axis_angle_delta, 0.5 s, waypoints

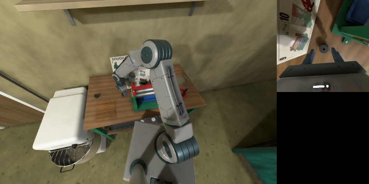R 413 390 48, 2 1 -100, -68 -74 -2, 58. Base. Head 11 56. Camera -7 164 734, 54 11 -83, 20 -98 0

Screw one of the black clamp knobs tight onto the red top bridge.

position: -0.3 -0.2 -2.8; rotation: -0.23 0.97 0.01 0.5
base: 0.0 0.0 0.0
